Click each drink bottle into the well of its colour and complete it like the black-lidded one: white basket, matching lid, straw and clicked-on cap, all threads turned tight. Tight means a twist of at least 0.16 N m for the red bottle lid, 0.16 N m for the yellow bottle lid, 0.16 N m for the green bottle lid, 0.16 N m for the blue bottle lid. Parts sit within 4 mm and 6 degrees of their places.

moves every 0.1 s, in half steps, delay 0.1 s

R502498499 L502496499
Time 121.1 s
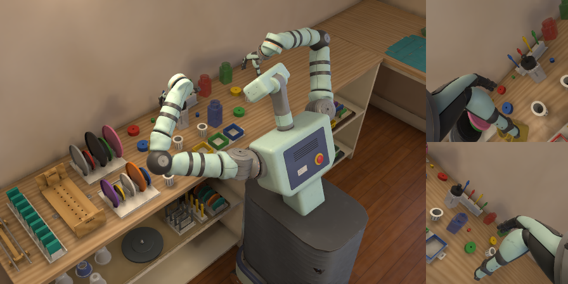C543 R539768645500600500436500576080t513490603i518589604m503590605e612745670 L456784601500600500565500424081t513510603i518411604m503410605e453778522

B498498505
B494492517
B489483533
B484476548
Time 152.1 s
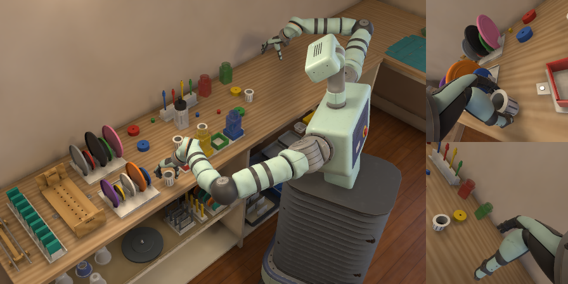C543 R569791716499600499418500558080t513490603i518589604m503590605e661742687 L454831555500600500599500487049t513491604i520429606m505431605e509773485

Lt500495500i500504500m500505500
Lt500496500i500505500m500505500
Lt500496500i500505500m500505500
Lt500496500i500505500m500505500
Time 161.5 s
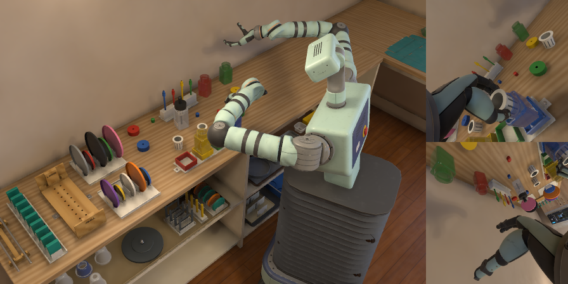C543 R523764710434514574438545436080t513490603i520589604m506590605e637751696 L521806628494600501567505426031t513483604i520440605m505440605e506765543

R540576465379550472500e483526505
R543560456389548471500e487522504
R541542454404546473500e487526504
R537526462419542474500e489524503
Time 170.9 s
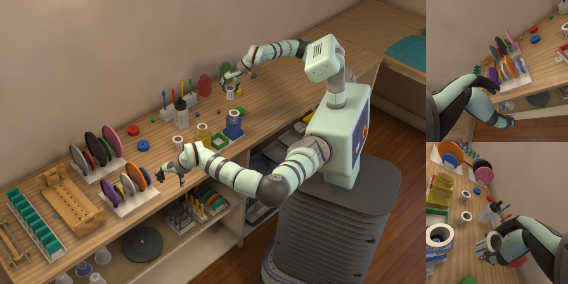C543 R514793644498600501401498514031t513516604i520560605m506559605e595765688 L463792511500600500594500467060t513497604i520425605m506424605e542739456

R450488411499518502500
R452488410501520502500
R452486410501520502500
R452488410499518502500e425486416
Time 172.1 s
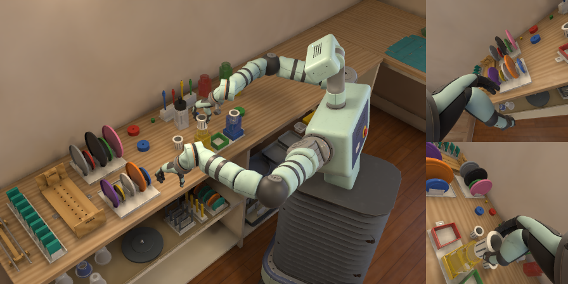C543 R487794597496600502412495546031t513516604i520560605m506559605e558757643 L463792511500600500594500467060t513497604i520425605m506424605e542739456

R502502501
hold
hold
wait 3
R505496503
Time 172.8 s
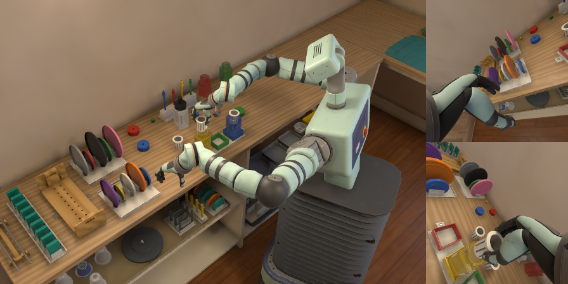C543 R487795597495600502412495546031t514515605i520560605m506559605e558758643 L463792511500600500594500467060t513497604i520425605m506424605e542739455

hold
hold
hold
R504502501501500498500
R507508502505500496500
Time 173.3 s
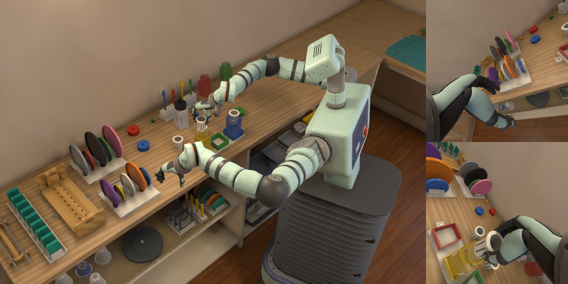C543 R487795598496600503412495546031t514515605i520560605m506559605e558758643 L463792511500600500594500467060t513497604i520425605m506424605e542739455

R507522502506500498500
R504532501
R502536501
R502534501
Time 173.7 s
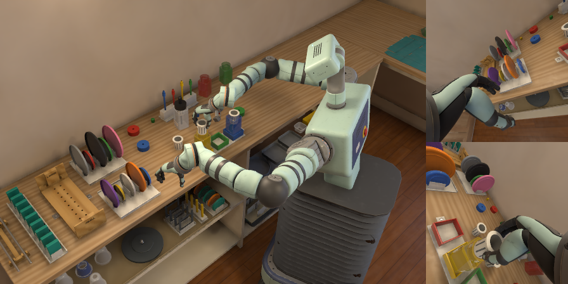C543 R487802598497600505411495546031t514515605i520560605m506559605e558762643 L463792511500600500594500467060t513497604i520425605m506424605e542739455

R504524501
R504514501500500500500
hold
hold
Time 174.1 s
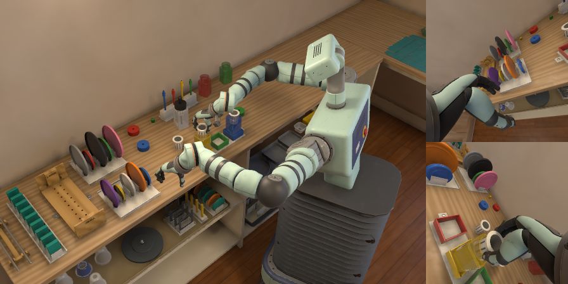C543 R487806598497600505411495546031t514515605i520560605m506559605e558764643 L463792511500600500594500467060t513497604i520425605m506424605e542739455

hold
R502500501500498500500t500506499i499497499m500497499
R502502501500496500500t500501500i500499500m500499500
R504504501500500500500t500499500i500501500m500501500
R504506501t500498500i500502500m500502500
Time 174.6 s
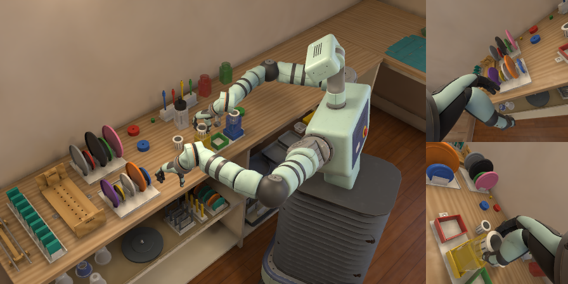C543 R487806598497600505411495545033t514515605i520561606m506560605e558764643 L463792511500600500594500467060t513497604i520425605m506424605e542739455

R504506501500502500500t500497500i500502500m500502500
Rt500498500i500499500m500500499
R502490501t500492501i500506500m500506500
R503472503t499485500i500513499m500512500
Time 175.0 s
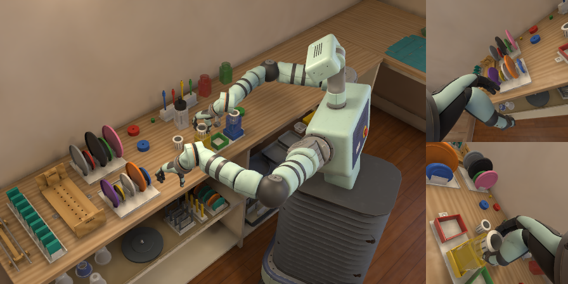C543 R488806598498600505411495546037t514514605i520563606m506563605e558764643 L463792511500600500594500467060t513497604i520425605m506424605e541739456

R507456517500504500500t499482499i500518499m500517500
R516452533500506500500t499487499i500514500m500514500
R526466559500510500500t500494500
R534482584500514500500i500502500
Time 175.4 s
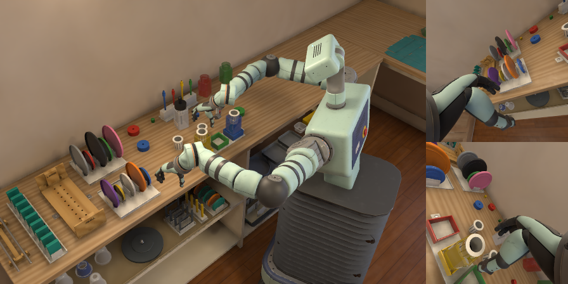C543 R490798605498600505414495550071t513497604i520581605m506580605e560759649 L463792511500600500594500466060t513497604i520425605m506424605e542739455

R537498595498518501500
R536510598498518499500t500501500
R536518598499518498500
R537522595499518498500
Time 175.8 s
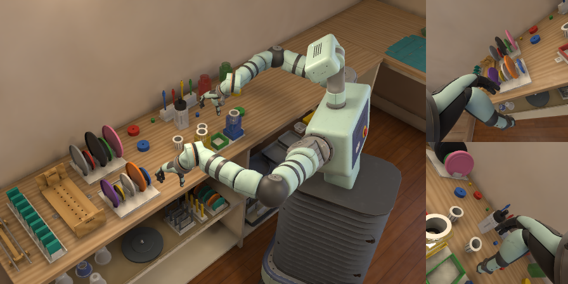C543 R498800626498600504421496561071t513498605i520581605m506581605e569759665 L463792512500600500594500466060t513497604i520425605m506424605e542739455

R537522595499518498500
R537524595499518498500
R537526595498518499500
R537526595498518501500
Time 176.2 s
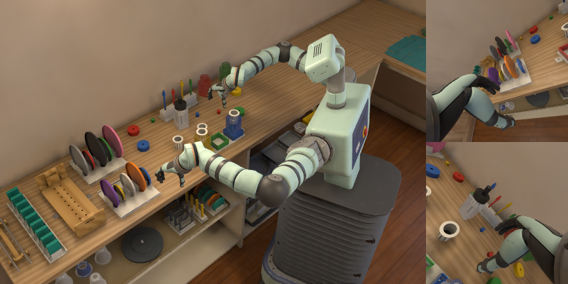C543 R505806647499600503430497571070t513498604i520581605m506581605e580762678 L463792511500600500594500466060t513497604i520425605m506424605e542739455

R535524596500518500500
R535524594499516498500
R537524593499516498500
R537524595500518500500
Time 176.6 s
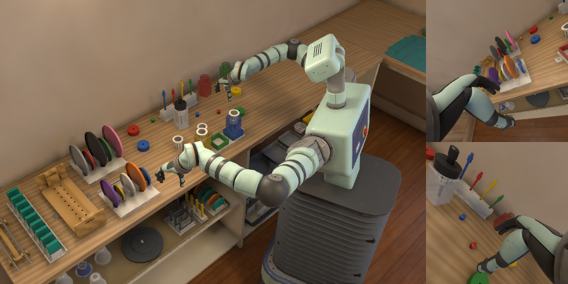C543 R513812668500600502440498580070t513498604i520581605m506581605e592765687 L463792511500600500594500466060t513497604i520425605m506424605e542739455

R535526596498518501500
R537526595498518501500
R537526593500518500500
R536528591500516500500
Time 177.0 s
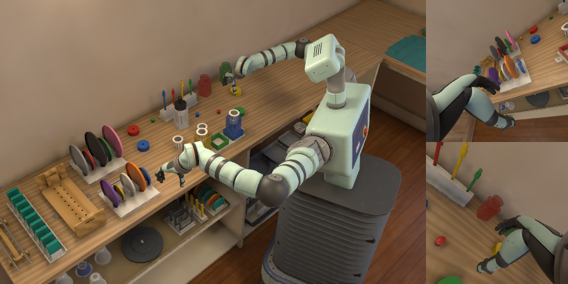C543 R521818689500600501451499587070t513498604i520581605m506581605e603767692 L463792511500600500594500467060t513497604i520425605m506424605e542739455

R531530582498514501500
R528532573500514500500
R523532556501510502500
R515528537501508502500
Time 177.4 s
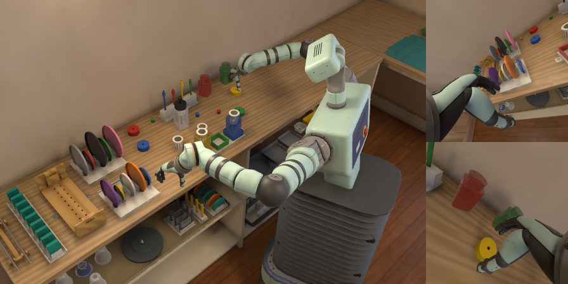C543 R526826705500600500460500592070t513498604i520581605m506581605e610770694 L463792512500600500594500467060t513497604i520425605m506424605e542739455

R508522520
R505516509
hold
hold
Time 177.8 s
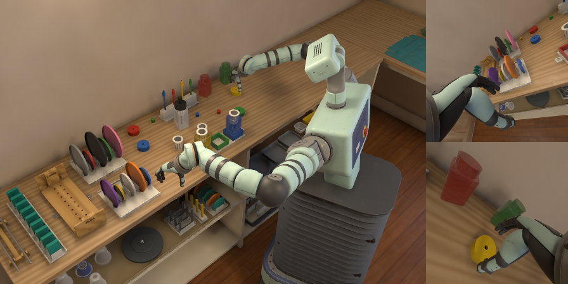C543 R527830708500600500462500592070t513498604i520581605m506581605e610772694 L463792512500600500594500467060t513497604i520425605m506424605e542739455

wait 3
R501498498
hold
hold
R502496499
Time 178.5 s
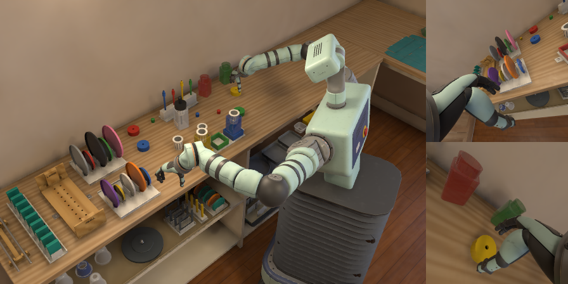C543 R527830708500600500462500592070t513498604i520581605m506581605e610772694 L463792511500600500594500467060t513497604i520425605m506424605e542739455

hold
R502498499
R502506499
R502514499
R502524499
R502530499t500503500i500497500m500497500
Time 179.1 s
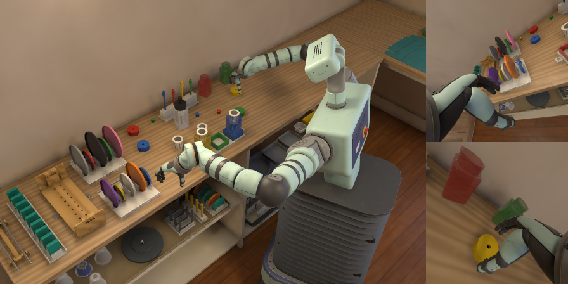C543 R527833708500600500462500592070t513498604i520581605m506581605e610774694 L463792511500600500594500467060t513497604i520425605m506424605e542739455

R504524499t500505500i500494500m500495500
R504514501t500505500
Rt500505500i500494500m500495500
R502500499t500505500i500494500m500495500
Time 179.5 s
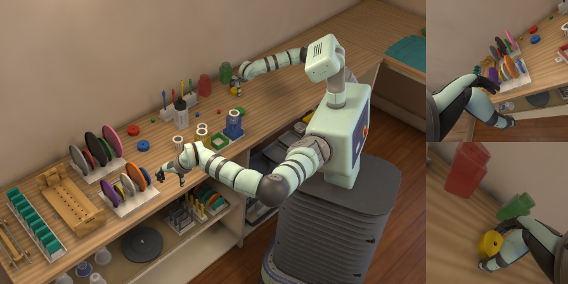C543 R527838708500600500462500592060t513503605i520575605m506576605e610776694 L463792512500600500594500467060t513497604i520425605m506424605e542739455

Rt500505500i500494500m500495500
Rt500505500i500494500m500495500
Rt500504500i500495500m500495500
Rt500499500i499500500m500495500
Rt500504500i499498500m500499500
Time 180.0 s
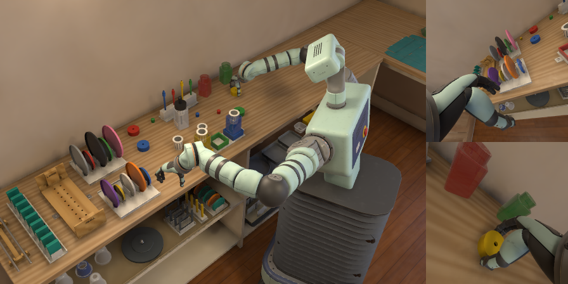C543 R527838708500600500462500592051t513505605i520569605m506569605e610776693 L463792511500600500594500467060t513497604i520425605m506424605e542739455

Rt500512500i499496500m500497500
Rt501519499i500492500m499495499
Rt501518498i500492499m499493498
R502496499i499490499m500491498
R502486499
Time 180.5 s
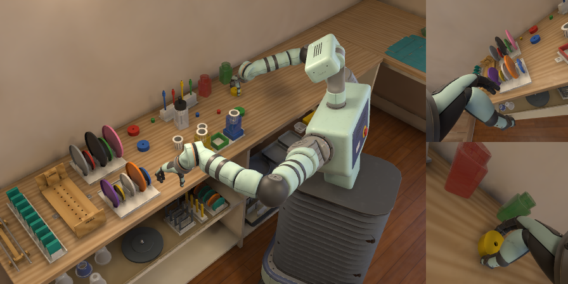C543 R527838708500600500462500592048t513509605i520569605m505570605e610776693 L463792511500600500594500467060t513497604i520425605m506424605e542739455

R501474496
R497460482500496500500
R489450464500490500500
R480448439500484500500
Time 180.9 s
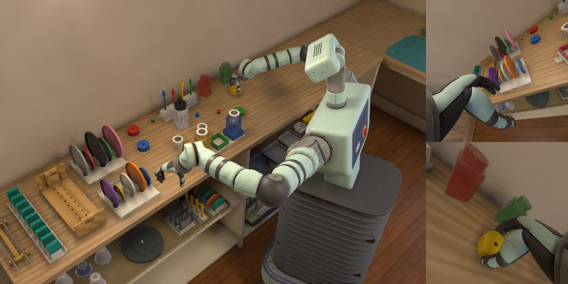C543 R526832705500600500460500592048t513508605i520568605m506569605e609773694 L463792512500600500594500467060t513497604i520425605m506424605e542739455

R471452419500478500500
R471458411500476500500e465486490
R470464407500474500500e462486486
R468466407500474500500
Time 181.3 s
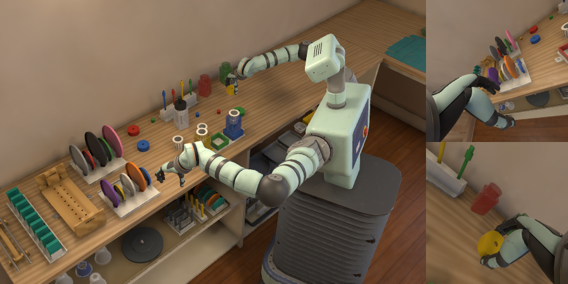C543 R520822687500600501445499584048t513508605i520568605m506569605e603770692 L463792511500600500594500467060t513497604i520425605m506424605e542739455

R468466407498476501500
R470466407498476501500
R470466409500474500500
R470466409500474500500
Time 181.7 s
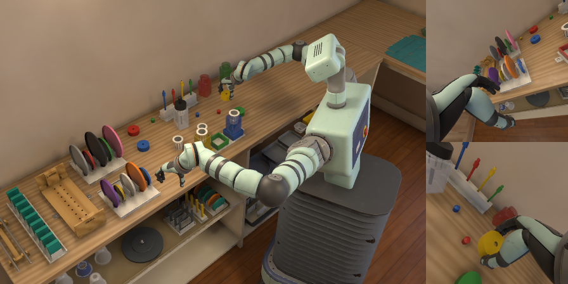C543 R512815667500600501430499572048t513508605i520568605m506569605e593768687 L463792511500600500594500467060t513497604i520425605m506424605e542739455

R470466407498474501500
R468466407498474501500
R470466407500474500500
R470466409500476500500
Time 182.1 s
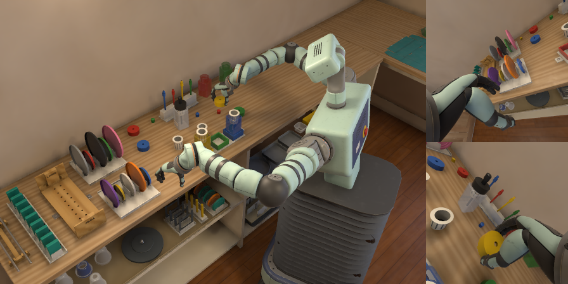C543 R505809646500600500417500556048t513508605i520568605m506569605e581766679 L463792511500600500594500467060t513497604i520425605m506424605e542739455

R470466409498476501500
R470466409498474501500
R470466409501474502500
R470468409501474502500
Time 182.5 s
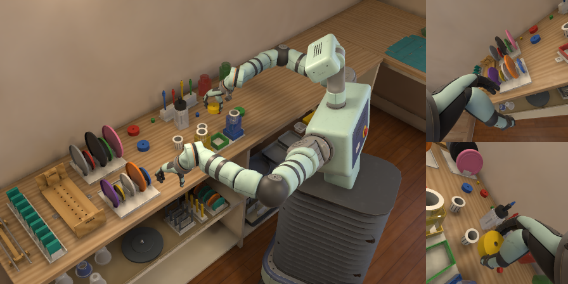C543 R497802626500600500408500539048t513508605i520568605m506569605e571763668 L463792511500600500594500467060t513497604i520425605m506424605e542739455

R470470409498474501500
R473474416498476501500
R476482426499480502500
R481494439499484502500
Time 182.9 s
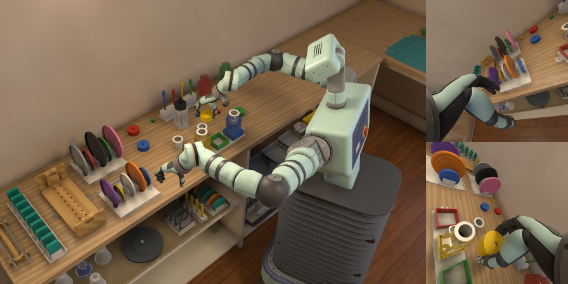C543 R490796606500600501402500522048t513508605i520568605m506569605e563762655 L463792511500600500594500467060t513497604i520425605m506424605e542739455

R486504454498488501500
R492508473500492500500
R498510488501496502500
hold
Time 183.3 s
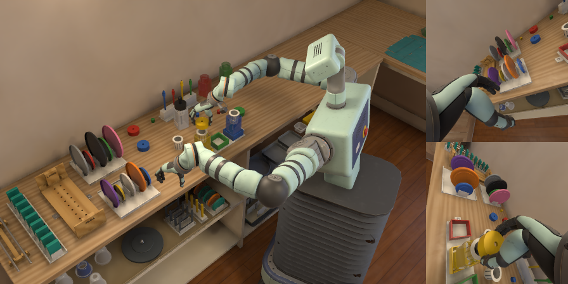C543 R487798597500600500401500514048t513508605i520568605m506569605e560763649 L463792511500600500594500467060t513497604i520425605m506424605e542739455

hold
hold
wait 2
R505498503
hold
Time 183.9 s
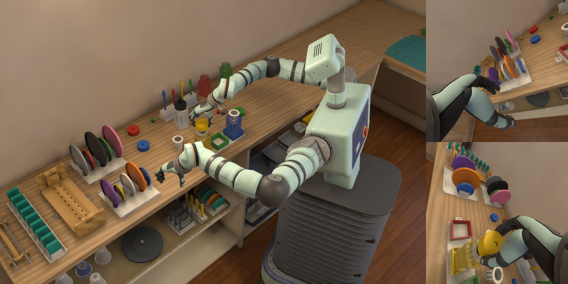C543 R487799597500600500401500514048t513508605i520568605m506569605e560764650 L463792511500600500594500467060t513497604i520425605m506424605e542739455

hold
hold
R502498499502500499500
R501498498504500499500
R503500497508500498500
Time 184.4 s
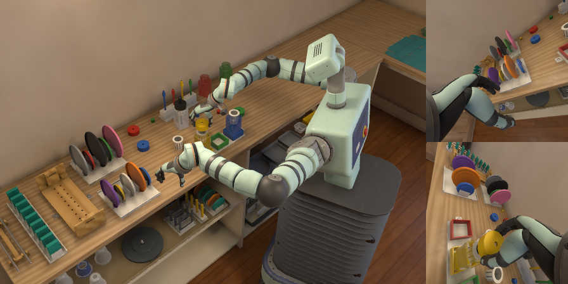C543 R487799597500600501401500514048t513508605i520568605m506569605e560763649 L463792511500600500594500467060t513497604i520425605m506424605e542739455

R503502495510500497500
R503502495510500497500
R503504495510500497500
R503506495510500499500
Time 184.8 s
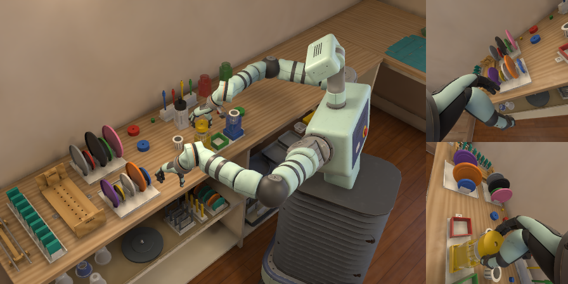C543 R487800596503600508401501514048t513508605i520568605m506569605e559762645 L463792511500600500594500467060t513497604i520425605m506424605e542739455

R501506496510500499500
R503508495508500498500
R503512497506500498500
R502510501
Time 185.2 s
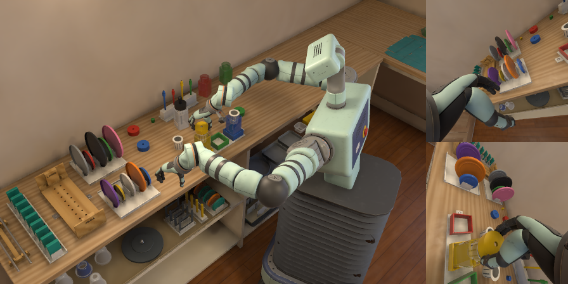C543 R487803595504599515401502514048t513508605i520568605m506569605e558763642 L463792511500600500594500467060t513497604i520425605m506424605e542739455

R502506501
R506504507
R508504512498500501500
R506502513492500502500
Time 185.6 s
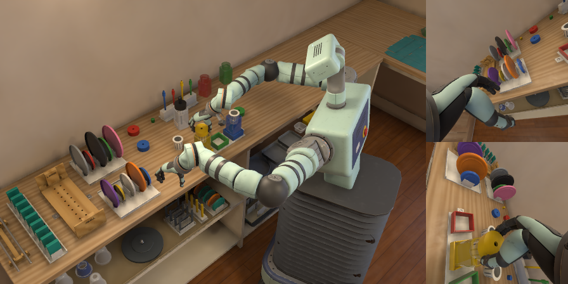C543 R487805596504599515401502514048t513508605i520568605m506569605e558764644 L463792511500600500594500467060t513497604i520425605m506424605e542739455

R505500509485500505500
R504500507480500504500
R504500507480500504500
R503500503485500505500
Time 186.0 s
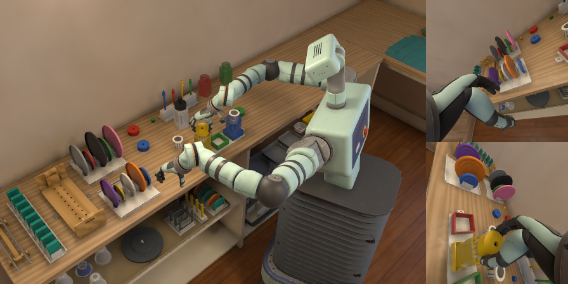C543 R487806597502600504401501514048t513508605i520568605m506569605e560767649 L463792511500600500594500467060t513497604i520425605m506424605e542739455

R504500501490500503500
R504498499
hold
hold
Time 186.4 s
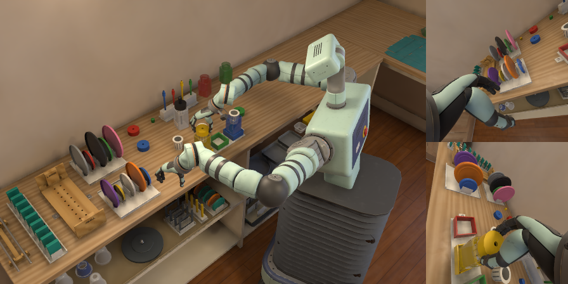C543 R487806597500600498401500514048t513508605i520568605m506569605e561769651 L463792511500600500594500467060t513497604i520425605m506424605e542739455

hold
R502498501t500519498i499490499
R502500501t500520497
R504502501
R504502501500504500500m500491498
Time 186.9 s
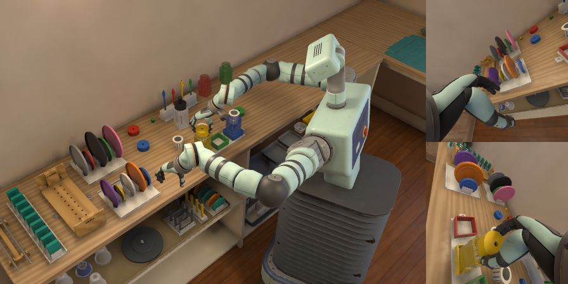C543 R487807597500600498401500513048t513509605i520569605m506570605e561769651 L463792511500600500594500467060t513497604i520425605m506424605e542739455

R502500501500522500500
R502500501500544500500
R502500501499568498500
R502500501499586498500
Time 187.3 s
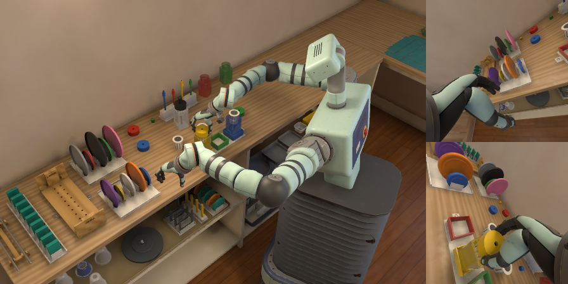C543 R487807597500600497410501543048t512509605i520568605m506570605e559766645 L463792511500600500594500467060t513497604i520425605m506424605e542739455

R502500501502592499500
R505500503502590499500
R505500503500578500500
R504500501501558502500t502515498i499492499m499493499
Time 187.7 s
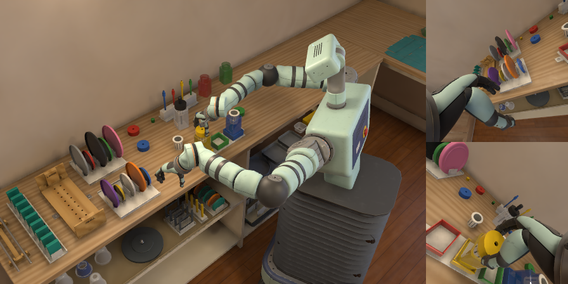C543 R487807597499600498454501589048t512509604i520568605m506570605e555761627 L463792511500600500594500467060t513497604i520425605m506424605e541739456

R504500501500534500500t501505500i500497500m500498500
R505500503500516500500t500499500i500501500m500501500
R504498501500508500500t500499500i500501500
R504498501t500499500i500502500m500502500
